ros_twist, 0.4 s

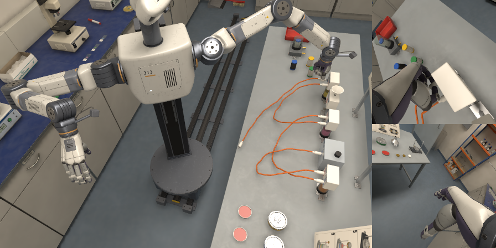R 422 -326 1116, 0 0 -100, 100 0 0, 96, tips 15 -12 123, 21 106 124, 4 106 125, -13 107 122, -28 104 102. L 76 815 894, 36 -22 -91, 76 -49 43, 2, tips 18 -34 106, 19 -57 107, 6 -45 62, -10 -43 56, -22 -42 51. Base. Camera 973 8 1928, -62 5 -78, 20 98 -10

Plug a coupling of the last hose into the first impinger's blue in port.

right_twist: {linear: {x: 0.000, y: 0.000, z: 0.000}, angular: {x: 0.00, y: 0.00, z: 0.00}}
right_gripper: {position: 0.096}
right_thumb: {thumb_x: 0.000, thumb_y: 0.000, thumb_z: 0.000}
right_index: {index_x: 0.000, index_y: 0.000, index_z: 0.000}
right_middle: {middle_x: 0.000, middle_y: 0.000, middle_z: 0.000}
right_ring: {ring_x: 0.000, ring_y: 0.000, ring_z: 0.000}
right_little: {little_x: 0.000, little_y: 0.000, little_z: 0.000}
left_twist: {linear: {x: 0.009, y: 0.013, z: 0.000}, angular: {x: 0.00, y: 0.00, z: 0.00}}
left_gripper: {position: 0.000}
left_thumb: {thumb_x: 0.000, thumb_y: 0.000, thumb_z: 0.000}
left_index: {index_x: 0.000, index_y: 0.000, index_z: 0.000}
left_middle: {middle_x: 0.000, middle_y: 0.000, middle_z: 0.000}
left_ring: {ring_x: 0.000, ring_y: 0.000, ring_z: 0.000}
left_little: {little_x: 0.000, little_y: 0.000, little_z: 0.000}
cmd_vel: {linear: {x: 0.000, y: 0.000}, angular: {z: 0.000}}
